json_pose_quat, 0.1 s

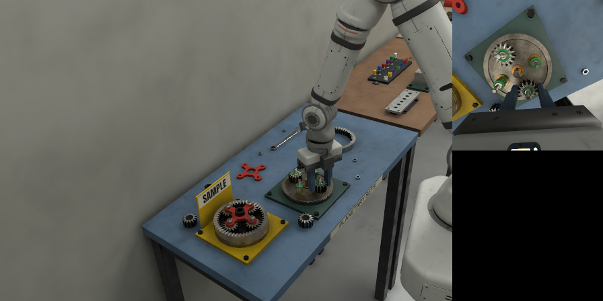R 418 -71 46, -1 0 -100, -65 -76 1, 40. Base. Camera 143 881 814, 42 -73 -54, -89 -44 -11
{"arm": {"position": [0.418, -0.071, 0.046], "rotation": [0.001, 0.938, -0.346, -0.004], "gripper": 0.040}, "base": [0.000, 0.000, 0.000]}

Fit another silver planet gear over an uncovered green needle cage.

{"arm": {"gripper": 0.053}}
